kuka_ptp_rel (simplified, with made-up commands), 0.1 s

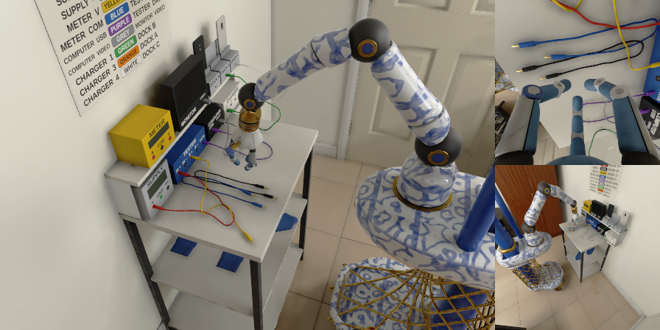R joints -4 33 6 96 -7 44 55, 580 67 913, 14 -1 -99, 74 -67 11, 25, tips 0 -20 146, 18 11 147, -18 10 147. Torso joints 514. Base. Camera 180 912 1749, 31 -67 -67, -92 -38 -4

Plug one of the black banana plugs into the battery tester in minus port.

PTP_REL {A1 1.29, A2 1.35, A3 1.92, A4 -2.36, A5 -0.17, A6 5.44, A7 -6.50}
GRIP(25.1)
